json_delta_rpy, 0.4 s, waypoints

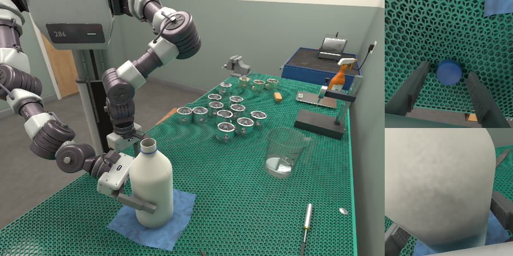R 647 223 856, 40 86 -31, 91 -42 0, 104. L 423 141 771, 0 0 -100, 64 -77 0, 64. Camera 1033 206 1294, -82 22 -54, 24 97 3

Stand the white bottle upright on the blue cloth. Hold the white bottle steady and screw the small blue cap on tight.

{"right": {"position": {"x": 0.1, "y": 0.3, "z": -0.1}, "grip": 0.85}, "left": {"position": {"x": 0.4, "y": -0.5, "z": 1.0}, "grip": 0.23}}
